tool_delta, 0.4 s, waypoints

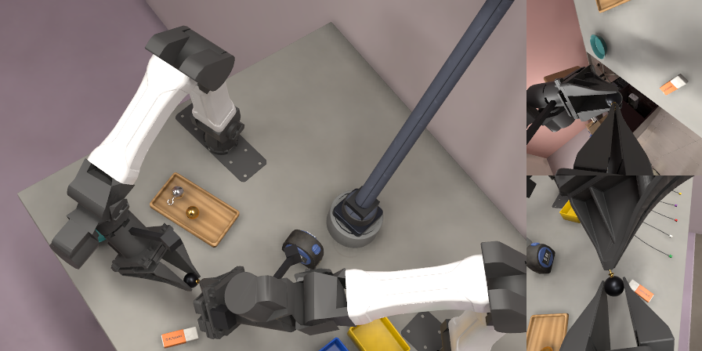R -15 1196 413, 63 66 -40, -46 -10 -88, 24. L 13 1177 402, -75 59 29, 26 67 -70, 1. Camera 2140, 8 89 45, 100 -9 0

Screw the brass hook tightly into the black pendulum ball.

R499500500500500500490 L500500501500500603499
